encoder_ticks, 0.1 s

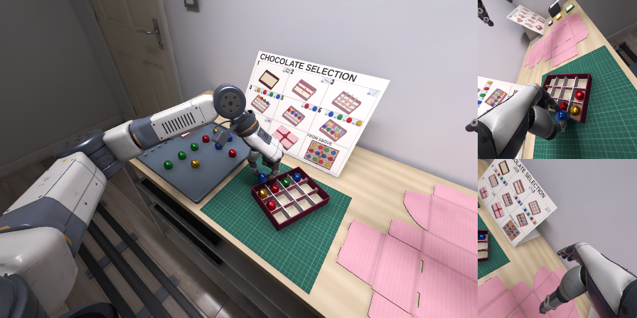R joints 112 72 -77 117 -95 91 -136, 476 -319 272, 0 0 -100, 100 0 0, 96, tips 15 -12 123, 21 106 124, 4 106 125, -13 107 122, -28 104 102. L joints 71 36 -65 100 97 -75 -33, 497 53 69, 0 2 -100, 5 100 2, 11, tips 15 -28 124, 15 -63 125, 6 -45 63, -10 -42 56, -22 -42 51. Torso joints 569. Base. Head 15 44. Camera 129 22 482, 69 19 -70, 26 -96 0
3322,2872,1174,3382,973,3084,505,96,15,-12,123,21,106,124,4,106,125,-13,107,122,-28,104,102,2861,2455,1303,3191,3147,1191,1672,11,15,-28,124,15,-63,125,6,-45,63,-10,-42,56,-22,-42,51,569,0,0,2048,2223,2552

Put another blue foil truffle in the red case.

3322,2872,1174,3384,972,3083,506,96,15,-12,123,21,106,124,4,106,125,-13,107,122,-28,104,102,2868,2408,1275,3223,3101,1229,1762,0,16,-43,120,17,-50,121,6,-44,64,-10,-41,57,-21,-41,52,570,0,0,2048,2223,2552
